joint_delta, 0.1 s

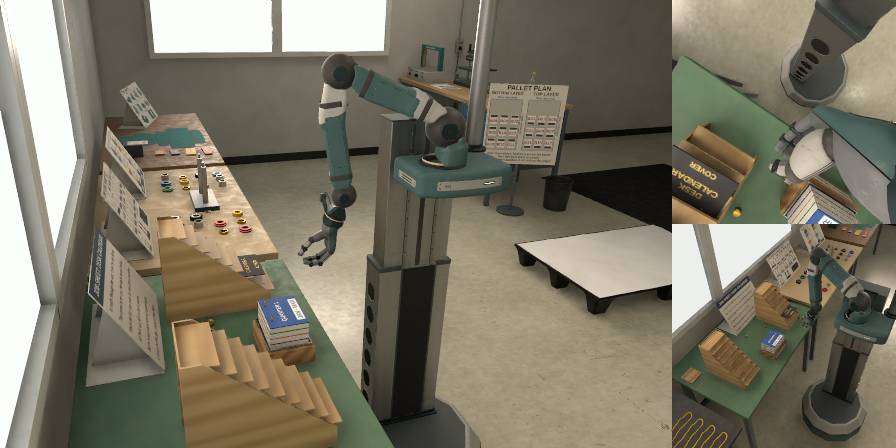R joints 106 58 132 -30 172, -58 -384 987, -15 -83 -53, 3 54 -84, 14, tips 15 33 124, 21 61 125, 4 62 125. Torso joints 918. Base. Camera 1457 -809 1750, -87 30 -38, 32 95 2

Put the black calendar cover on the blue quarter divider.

R497500501499502501t500501500i500500500m500499500 B453500500
